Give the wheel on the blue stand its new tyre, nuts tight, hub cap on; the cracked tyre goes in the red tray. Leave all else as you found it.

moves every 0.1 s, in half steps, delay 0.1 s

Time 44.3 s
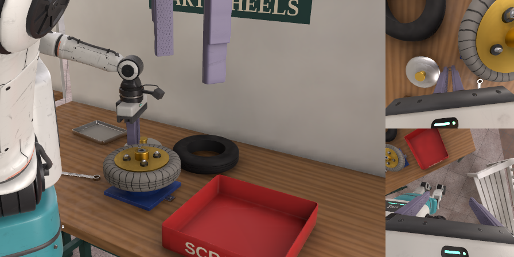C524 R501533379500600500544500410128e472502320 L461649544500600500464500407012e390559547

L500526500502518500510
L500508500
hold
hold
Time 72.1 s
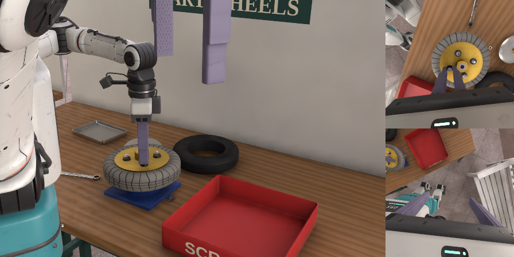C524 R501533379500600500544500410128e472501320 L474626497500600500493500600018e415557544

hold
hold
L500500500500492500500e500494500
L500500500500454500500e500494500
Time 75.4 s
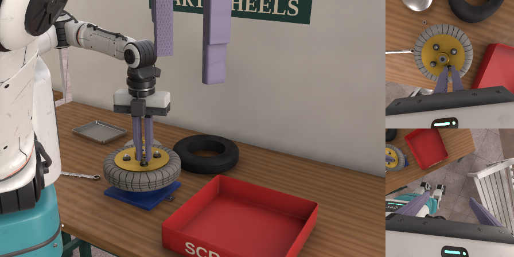C524 R501533379500600500544500410128e472501320 L474624497500600500599500484012e415552543

L532468513502548500500e517486492
L561466521500592500500e533488486
L584488529500606500500e548498481
L597516536500606500500e560512475
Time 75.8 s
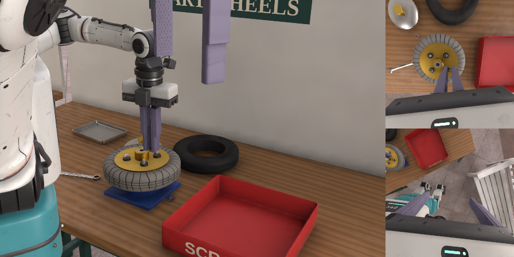C524 R501533379500600500544500410128e472501320 L483617501500600500581500441012e421550541

L597546536500608500500e561526473
L590568532502608498500e559534471
L574590528502610496500e549546474
L557606522502614496500e540554477
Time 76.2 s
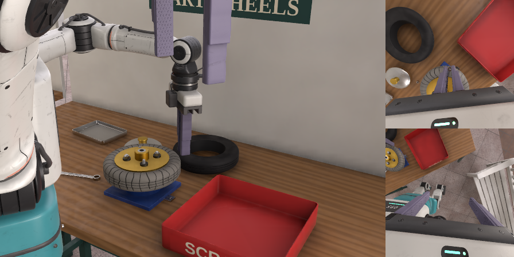C524 R501533379500600500544500410128e472501320 L503629508499600499512500401012e435557534

L536606514502616498500e526552481
L517596506502614498500e517544486
L506566503500580498500
L502532502500534498510
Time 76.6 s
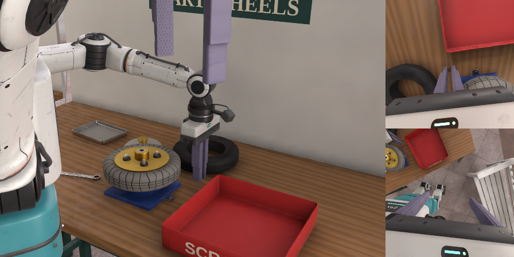C524 R501533379500600500544500410128e472501320 L509650511499600500434499425012e440567531

L500510500
hold
hold
L500500500
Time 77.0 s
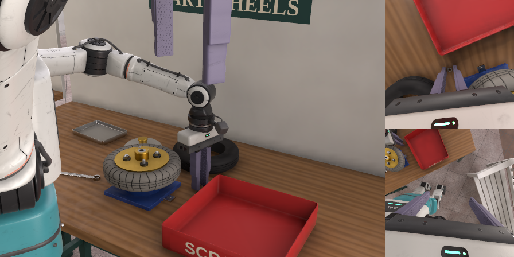C524 R501533379500600500544500410128e472501320 L510653511500600500429500430022e439567531

hold
hold
L500478500
L498452500500506500496
L494424499500542500500
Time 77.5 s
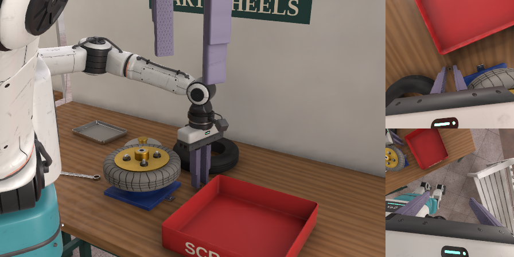C524 R501533379500600500544500410128e472501320 L510647511500600500428500431022e439565532

L484404498500580500500
L465396496500600500500e468450522
L447396494500608502500e456448525
L429406492500612502500e447460528
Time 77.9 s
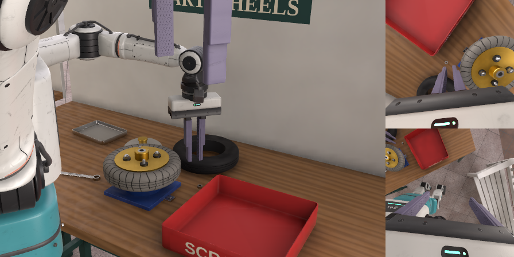C524 R501533379500600500544500410128e472501320 L502625510501600500400501495018e432555536

L414420489500612502500e435474531
L400438489500610502500e429480530
L390456488500610502500e421488529
L384482487498610502500
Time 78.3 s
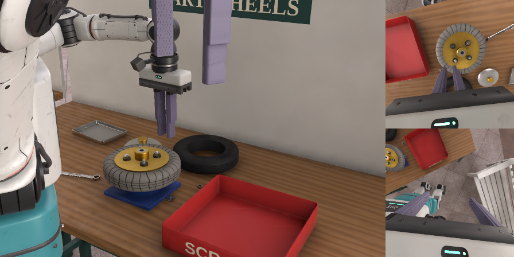C524 R501533379500600500544500410128e472501320 L481611507501600501431500572018e415550543

L388508486498610504500
L414540489500600504500
L447562492500582502500
L473554495498548502500
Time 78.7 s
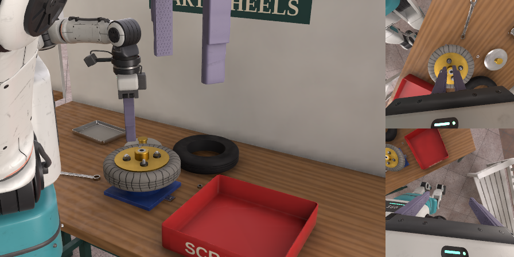C524 R501533379500600500544500410128e472501320 L462618505501600501498499600018e400556547

L492534499
L498534500e498502500
L500540500500500502482e504504500
L500524500500500500500e502510500
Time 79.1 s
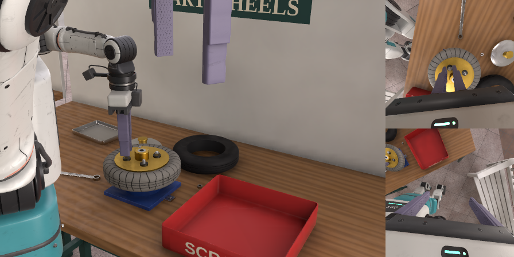C524 R501533379500600500544500410128e472502320 L461626504500600500506500600018e399558547

L500508500e498506500
hold
hold
hold
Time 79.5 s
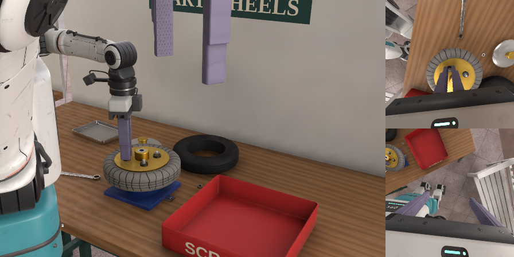C524 R501533379500600500544500410128e472501320 L461627504500600500505500600012e399559547

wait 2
L500500500500452500500
L500500500500406500500
L500500500500390500500
L500500500500388500500e500496500
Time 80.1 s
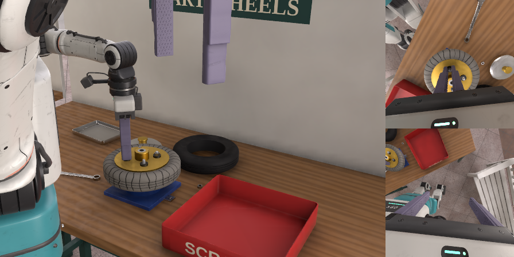C524 R501533379500600500544500410128e472501320 L461627504500600500460500592012e399559547

L500500500500390500500
L500500500500390500500
L500500500500388500500e500494500
L500500500500388500500
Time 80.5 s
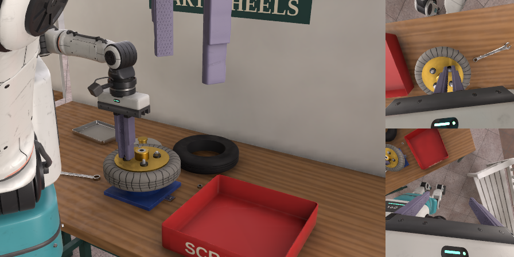C524 R501533379500600500544500410128e472501320 L461627504500600500405500531012e399558547

L500500500500390500500
L500500500500390500500
L500500500500388500500
L500500500500388500500e500496500
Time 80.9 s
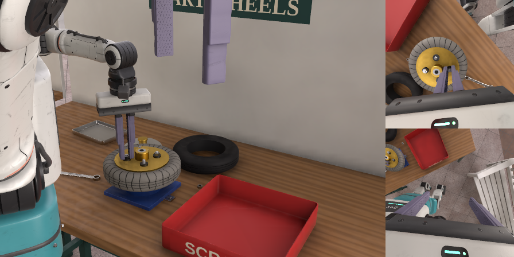C524 R501533379500600500544500410128e472501320 L461627504500600500414500449012e400559547

L500500500500390500500
L500500500500390500500
L500498500500388500500
L500498500500388500500e500496500
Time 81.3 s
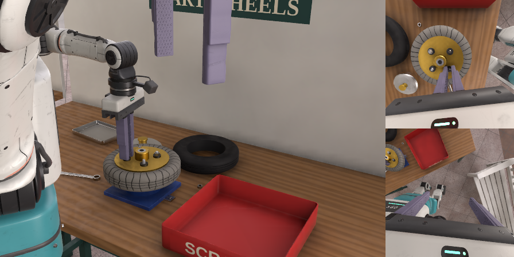C524 R501533379500600500544500410128e472501320 L461627504500600500482500402012e400559547

L500498500500390500500
L500498500500390500500
L500498500500388498500e500496498
L500498498500388498500
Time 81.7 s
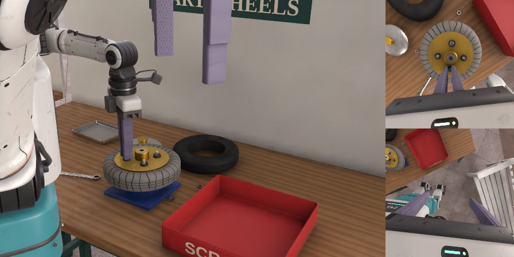C524 R501533379500600500544500410128e472501320 L461627504500600500562500422012e400558547

L500498498500390500500
L500498498500390500500e500494500
L500498498500390500500
L500498498500396500510
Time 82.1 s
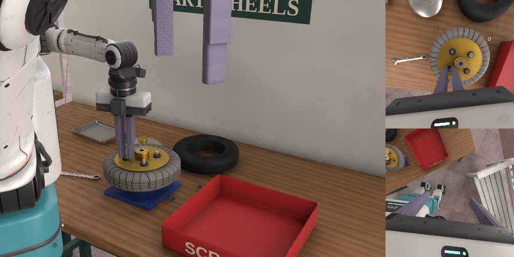C524 R501533379500600500544500410128e472502320 L461627504500600500600500495012e400557547

L500498498500436498506
L500500498500478498500
hold
L500496502500508500500
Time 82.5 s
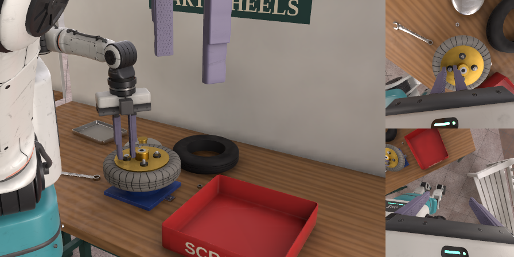C524 R501533379500600500544500410128e472502320 L461627504500600500594500534018e399557547

L500482502500544500500
L500468500500582500500
L500476500500604502500e502488500
L500492500500612502500e504494500
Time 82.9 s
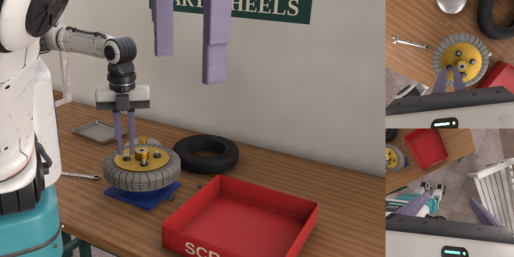C524 R501533379500600500544500410128e472501320 L461622504501600500600499492018e399556547

L500500500500616500500
L500502500500618500500
L500500500500616500500
L500500500500616500500e498496500
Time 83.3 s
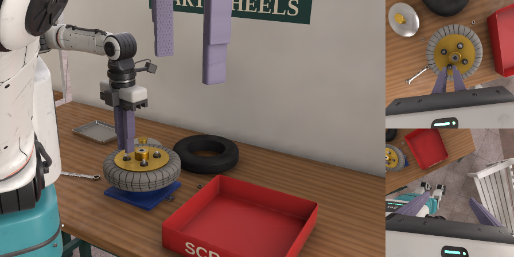C524 R501533379500600500544500410128e472501320 L461622504500600500557500418018e399557547

L500500500500616500500
L500500500500616500500
L500500500500616500500
L500500500502616500500
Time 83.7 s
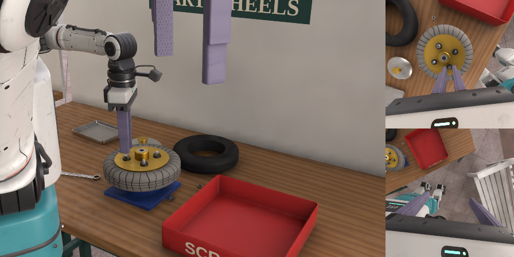C524 R501533379500600500544500410128e472502320 L461622504500600499472500404018e399557547

L500500500502618500500e502496500
L500500500500618500500
L500500500500616500500
L500500500500616500500
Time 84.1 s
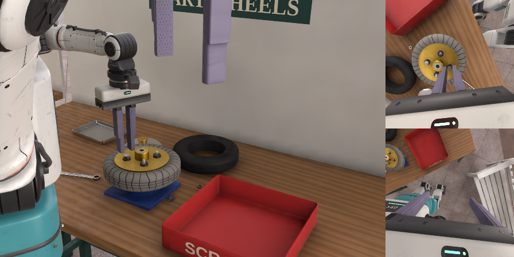C524 R501533379500600500544500410128e472501320 L461622504500600500407500462018e400558547

L500500500500616500500e500502500
L500500500500616500500
L500500500500616500500
L500500500500616500500e500500500
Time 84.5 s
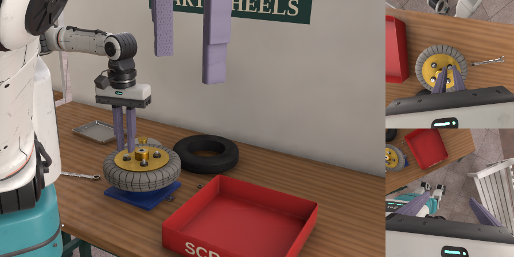C524 R501533379500600500544500410128e472501320 L461622504500600500412500548018e400558547

L500500502500616500500
L500502500500616500500
L500518500500610500500e500508500
L500532500500596500482e494508503
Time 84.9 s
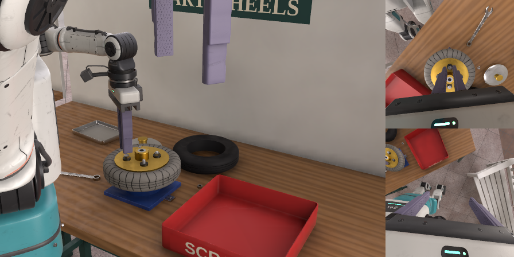C524 R501533379500600500544500410128e472501320 L461623504500600500482500598018e400559547

L500524500500558500500e494506503
L500508500500520500500
hold
L500500500
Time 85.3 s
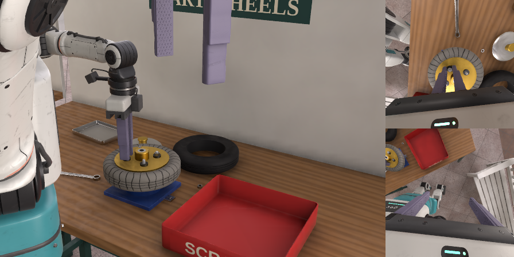C524 R501533379500600500544500410128e472501320 L461627504500600500518500598013e400560547

hold
L500500500500492500500
L500500500500452500500
L500500500500408500500
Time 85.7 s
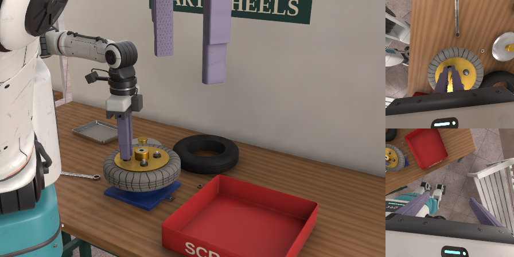C524 R501533379500600500544500410128e472501320 L461627504500600500510500599012e400560547

L500500500500390500500
L500500500500388500500e498494500
L500500500500386498500
L500500500500386500500
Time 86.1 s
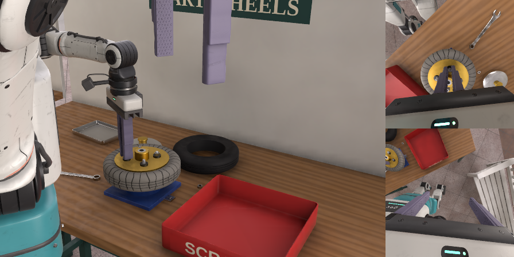C524 R501533379500600500544500410128e472502320 L461627504500600500434500575012e399560547

L500500500500386500500
L500500500500386500500e500498500
L500500500500386500500
L500500500500386500500
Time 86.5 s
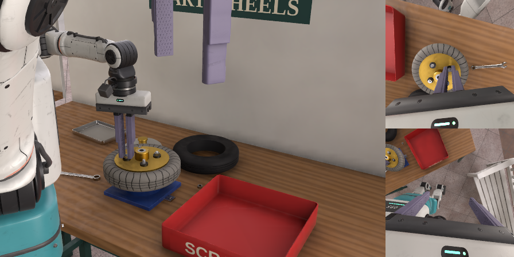C524 R501533379500600500544500410128e472501320 L461627504500600500400500497012e399560547

L500500500500386500500e498496500
L500500500500386500500
L500500500500386500500
L500500500500386500500
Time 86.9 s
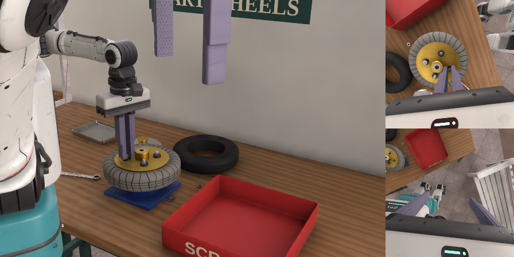C524 R501533379500600500544500410128e472501320 L461627504500600500438500421012e399560547

L500500500500388500500e500498500
L500500500500388500500
L500500500500386500500
L500500500500386500500e498494500
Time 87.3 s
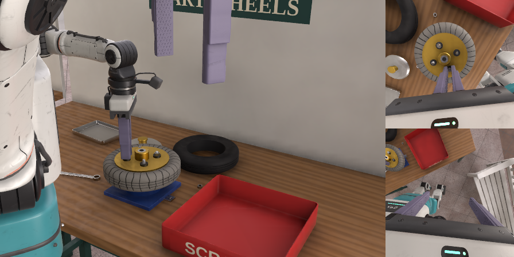C524 R501533379500600500544500410128e472501320 L461626504500600500520500402012e399560547

L500500500500386500500
L500500500500386500500
L500500500500386500500
L500500500500386500500
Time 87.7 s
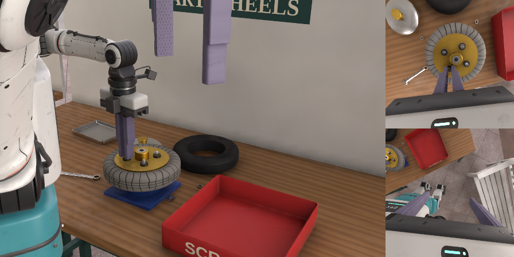C524 R501533379500600500544500410128e472501320 L461626504500600500588500453012e399559547

L500500500500386500500e498492500
L500500500500394500500
L500500500500434500500
hold
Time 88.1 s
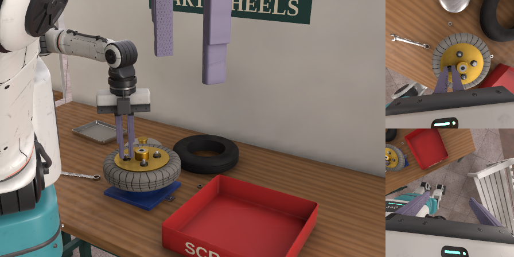C524 R501533379500600500544500410128e472502320 L461626504500600500595500530012e399559547

hold
hold
L500500500500500500510
L500500500500500500506
hold
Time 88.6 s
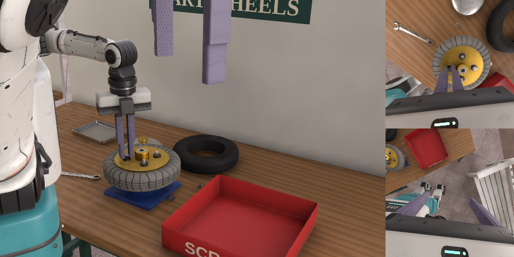C524 R501533379500600500544500410128e472501320 L461626504500600500594500534013e399559547

hold
L502490500500522500500
L500474500500564500500
L500472500500596500500
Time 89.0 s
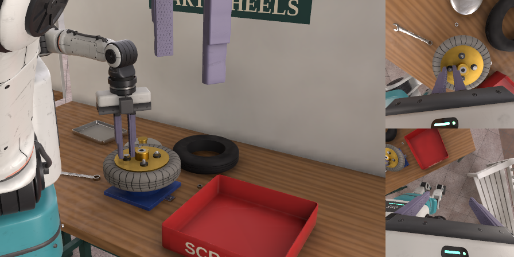C524 R501533379500600500544500410128e472501320 L461625504500600500598500521018e399558547

L498486500500610500500
L500498500500614500500e500500500
L500500500500616500500
L500500500500616500500
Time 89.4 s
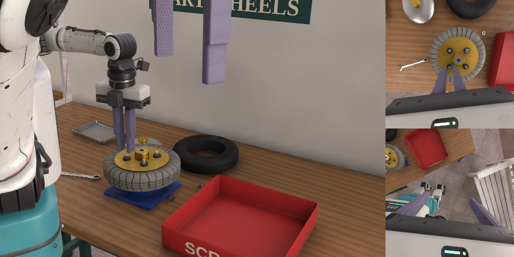C524 R501533379500600500544500410128e472501320 L461622504500600500581500441018e399558547

L500500500500616500500e500500500
L500500500502616500500
L500500500502616500500
L500500500500616500500
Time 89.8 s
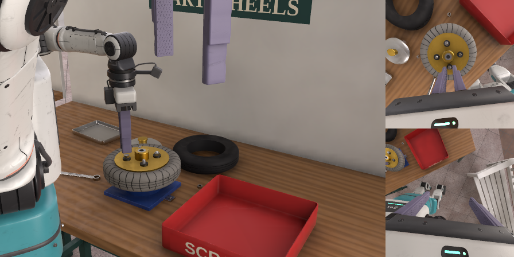C524 R501533379500600500544500410128e472501320 L461622504500600500505500400018e399559547

L500500500500616500500e498498500
L500500500500618500500
L500500500500618500500
L500502500500616500500
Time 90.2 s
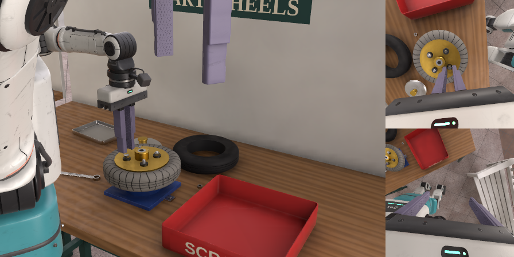C524 R501533379500600500544500410128e472501320 L461622504500600500425500434018e399559547

L500500500502616500500e502498500
L500500500502616500500
L500500500500616500500
L500500500500616500500
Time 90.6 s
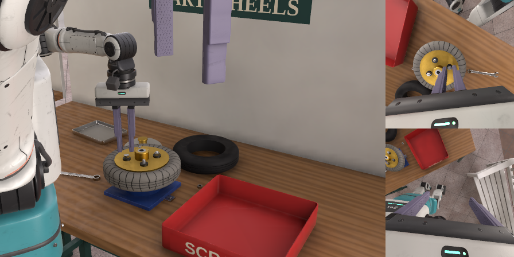C524 R501533379500600500544500410128e472501320 L461622504500600500401500517018e400560547

L500500500500616500500e498498500
L500500500500616500500
L500500500500616500500
L500510500500614500500
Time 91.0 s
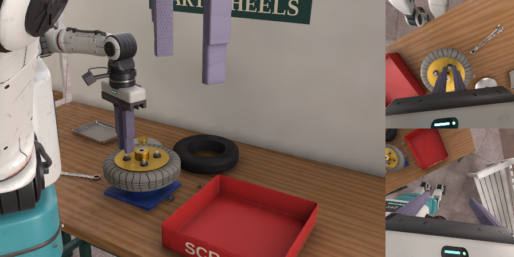C524 R501533379500600500544500410128e472501320 L461622504500600500451500587018e400560547

L500526500500606500500e498508500
L500528500500578500482e498504500
L500514500500536500500
L500502500500510500500
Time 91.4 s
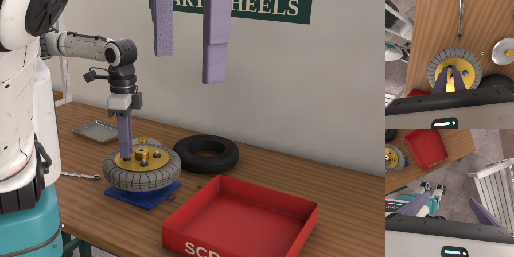C524 R501533379500600500544500410128e472501320 L461626504500600500516500599018e400561547

hold
hold
hold
L500500500500472500500
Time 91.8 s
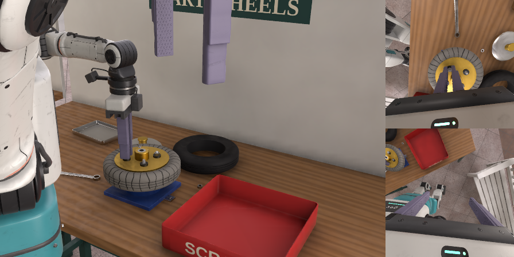C524 R501533379500600500544500410128e472501320 L461626504500600500518500598012e400561547

L500500500500426500500
L500500500500396500500
L500500500500388500500
L500500500500388500500e498498502
